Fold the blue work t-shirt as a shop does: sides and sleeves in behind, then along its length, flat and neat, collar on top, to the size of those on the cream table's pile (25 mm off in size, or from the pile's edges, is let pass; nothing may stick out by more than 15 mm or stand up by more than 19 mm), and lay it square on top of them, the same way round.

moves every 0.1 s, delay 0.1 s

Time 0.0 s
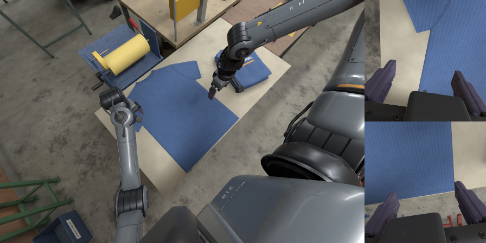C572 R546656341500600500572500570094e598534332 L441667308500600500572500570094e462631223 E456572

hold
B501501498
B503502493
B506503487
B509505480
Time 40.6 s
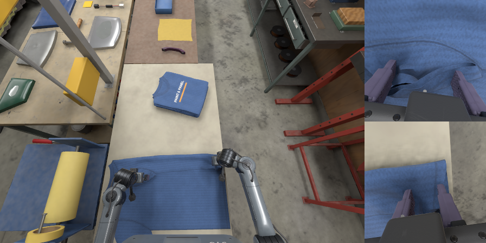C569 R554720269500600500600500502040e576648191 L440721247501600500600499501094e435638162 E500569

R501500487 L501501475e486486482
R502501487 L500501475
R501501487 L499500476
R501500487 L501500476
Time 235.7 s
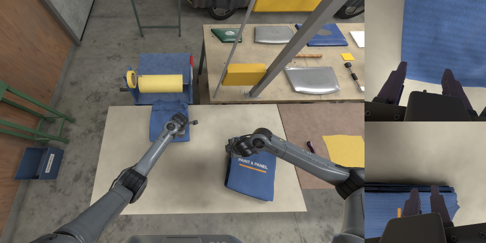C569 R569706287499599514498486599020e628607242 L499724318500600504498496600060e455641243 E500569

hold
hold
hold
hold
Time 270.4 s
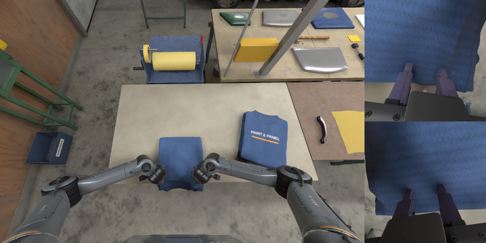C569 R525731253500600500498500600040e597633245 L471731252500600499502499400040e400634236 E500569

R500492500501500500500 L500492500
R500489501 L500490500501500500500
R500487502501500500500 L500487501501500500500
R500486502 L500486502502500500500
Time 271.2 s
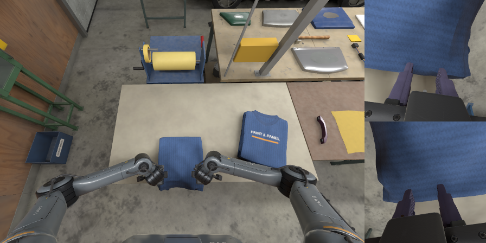C569 R525721254500600503498497600040e599632246 L472721253500600504502504400040e398633236 E500569

L500500498e505514467
Le507514466
Le508512466
Le509510467
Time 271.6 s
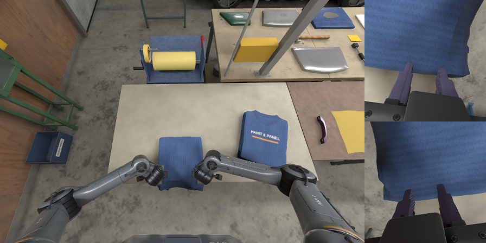C569 R525720254500600503498497600040e599631246 L472720253500600504502504400040e400638223 E500569

Le510509467
Le511508468
R500500500501500500500 Le511506470
Le510504472
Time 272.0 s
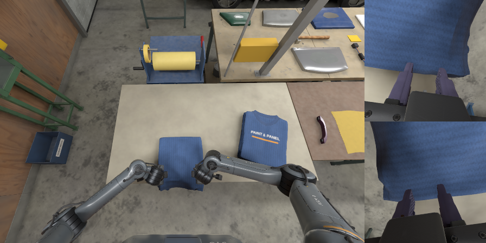C569 R525720254500600503498497600040e599631246 L472720253500600503502503400040e405643209 E500569

Le509503474
Le508502477
Le507501479
Le506499481
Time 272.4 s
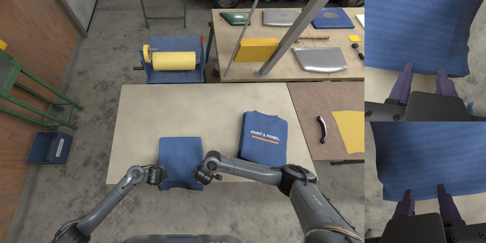C569 R525720254500600504498496600040e599631246 L472720253500600503502503400040e410644197 E500569

Le505499483
Le504499485
Le504499487
Le504499488
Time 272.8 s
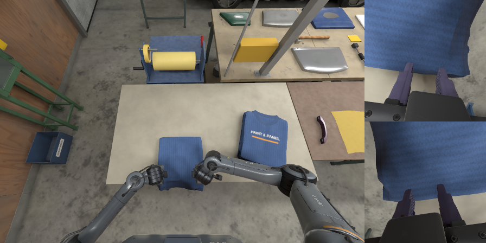C569 R525720254500600504498496600040e599631246 L472720253500600504502504400040e414644188 E500569

Le504499489
Le504499491
L500500501e505499492
Le505499493
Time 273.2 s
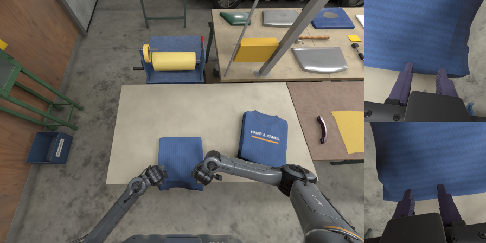C569 R525720254500600504498496600040e599631246 L472720253500600504502504400040e416644183 E500569

Le505499493
L500500500e506500494
Le507501495
R500498501502500500530 L500498501502500501530e502500498
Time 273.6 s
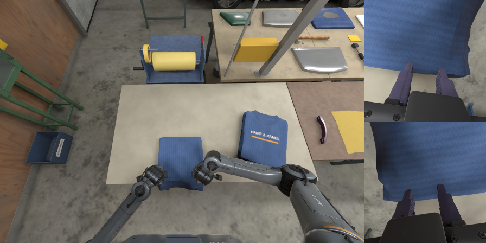C569 R525720254500600504498496600040e599631246 L472720253500600504502504400040e420644180 E500569

R500493505507500500500 L500493504508500501500
R500488508512500500500 L500488508513500501500
R498486510514500500500 L498486511514500500500
R499486512514500500500 L500486512514500500500
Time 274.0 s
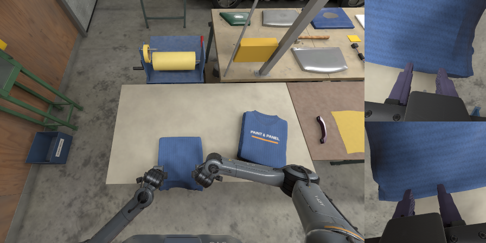C569 R525717256500599514498486599044e601630246 L472717255499599514501514401040e413642183 E500569

R500487513514500500500 L502487513514500500500
R500488514514500500500 L500488515514500500500
R500489515514500501500 L499490514514500500500
R499491514514499501500 L499492514514500500500
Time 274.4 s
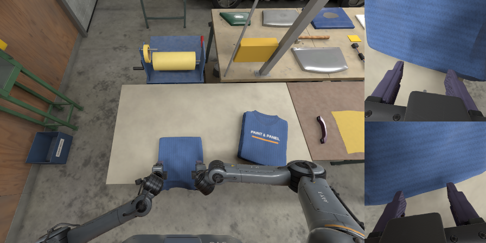C569 R525712262500594535498465594070e604625251 L472711261499594535502535407070e399639199 E500569

R500493515514500500500 L500493515514500500500
R500494514514500500500 L499494514514500501500
R501496513515500500500 L500496513514500501500
R501498514515500500500 L500497514515500500500
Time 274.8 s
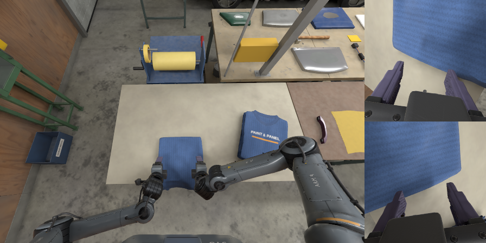C569 R525708268499584554498446584070e594613269 L471708267499584555501555416070e399640205 E500569

R500498514515500500500 L499498514516500500500
R500498513515500500500 L500498513516500501500e510505491
R501498513515500500500 L501497513515500500500
R501497513516500500500 L500497513515500500500
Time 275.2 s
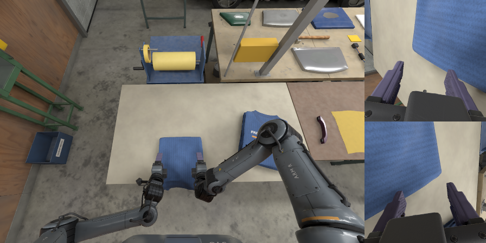C569 R525707274498569572499428569070e575608279 L471707273499568573501573432070e402641204 E500569

R498496514516500500500 L499496515516500500500
R498496514515501500500 L500496514516500500500e512506494
R500497513515501500500 L500497513515500500500e514506491
R501497512515500500500 L500497513515500500500e515505494
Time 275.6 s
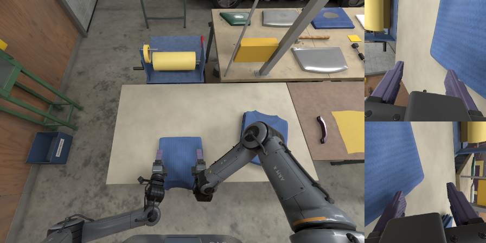C569 R525705281498550587499413550070e565612277 L471705280499549587501587451070e407643202 E500569

R499497512514500500500 L500496513514500501500e515505495
R499497511513500500500 L500497511513500501500e515505494
R500497509511500500500 L500498509511500500500
R500498508509500500500 L500498508509500500500
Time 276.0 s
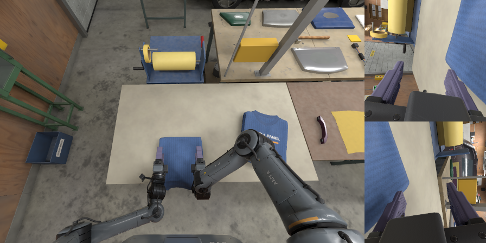C569 R524704286498530596499404530070e561618273 L471704285498529596500596471070e413646199 E500569

R500498508508500500500 L500497508508500500500
R500498506507500500500 L500498506507500500500e510503497
R500499504505500500500 L500499504505500500500e509502494
R500500503503500500500 L500500502503500500500e506501495
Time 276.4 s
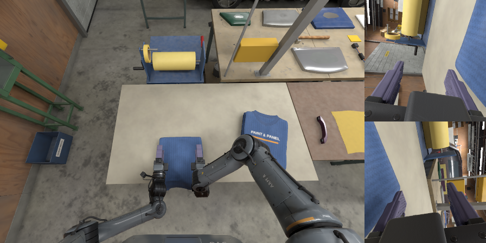C569 R524703290498517598500401517070e559622270 L471703289499517599500599483070e418647199 E500569

hold
R500500500
L500500500
hold
B499500500
B492500500
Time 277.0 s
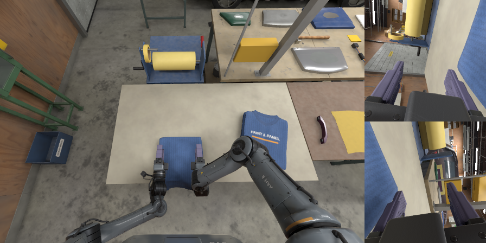C569 R524703290498515599500401514070e559622269 L471703289499514599500599486070e420647198 E500569

B481500501
B469500501
R500501496 B458501501
B449501502
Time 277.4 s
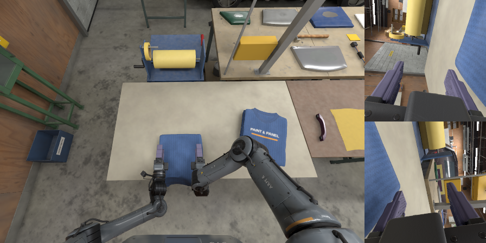C569 R524703291498514599500401514070e559622269 L471703290499514599500599486070e420648198 E500569

B443501502
B439501502
B437501502
B437501502
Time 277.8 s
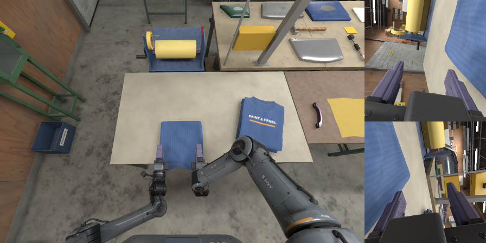C569 R524703290498515599500401515070e559622269 L471703289499514599500599486070e419647198 E500569

B440501502
B445501502
B453501502
B462501501
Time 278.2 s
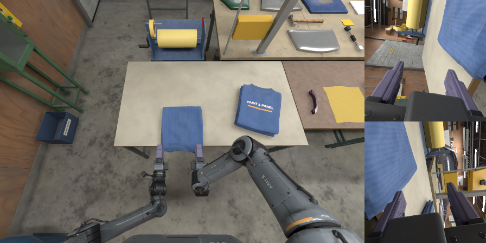C569 R524703290498515599500401515070e559622269 L471703289499514599500599486070e419647198 E500569

B472500501
B483500501
hold
hold
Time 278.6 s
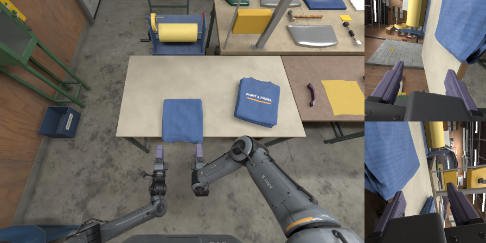C569 R524703290498515599500401515070e559622269 L471703289499514599500599486070e419647199 E500569

hold
hold
hold
hold
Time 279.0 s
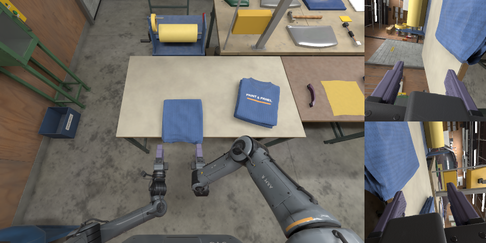C569 R524703290498515599500401515070e559622269 L471703289499514599500599486070e420647198 E500569

hold
R500501500 L500501500
R500505500e500505500 L500505500e500505500
R500511500e500512500 L500511500e500512500
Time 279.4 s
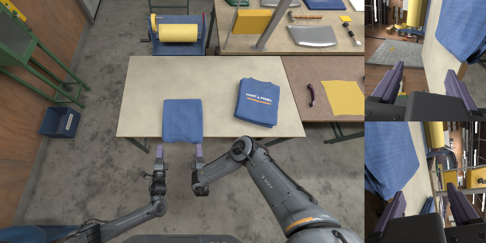C569 R524703290498515599500401515070e559622269 L471703289499514599500599486070e420647198 E500569

R500518500e500518500 L500518500e500518500
R500524500e499523498 L500523500e502521500
R500526500e498525496 L500526500e504522500
R500523500e499522498 L500523500e502521500
